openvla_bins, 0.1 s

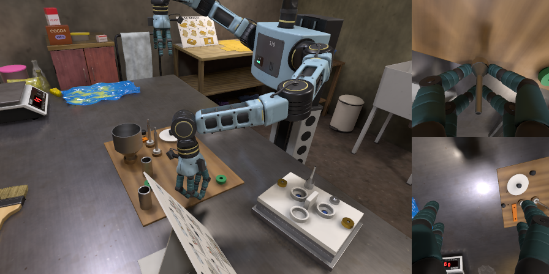R -182 -372 1047, -3 85 53, 34 51 -79, 112, tips 19 -66 131, 19 66 131, -19 66 131, -19 -66 131. L -30 167 741, 13 91 41, 62 -39 68, 19, tips 18 17 130, 19 -18 131, -19 -6 130, -19 5 130. Base. Camera 578, 4 -85 -53

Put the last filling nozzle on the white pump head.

128 128 128 128 128 128 255 128 128 128 128 128 128 128 128 128 128 128 128 139 125 125 128 122 124 9 128 128 128 128 128 128 128 128 128 128 128 128 128 128 128
